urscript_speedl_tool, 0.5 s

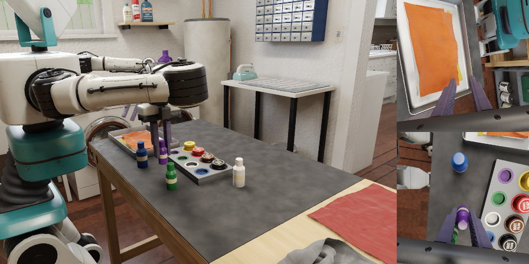R -127 362 888, 0 100 -1, 82 0 57, 28. L -325 340 1277, -37 83 -42, -69 -55 -48, 32. Base. Camera 448, -1 31 95, 100 3 0

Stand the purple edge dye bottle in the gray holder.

speedl(in_tool([0.120, 0.119, -0.019, 0.00, 0.00, 0.00]), a=5) # right
rq_move(204) # right
speedl(in_tool([0.000, 0.000, 0.000, 0.00, 0.00, 0.00]), a=5) # left
rq_move(190) # left
set_base([0.000, 0.000, 0.000])
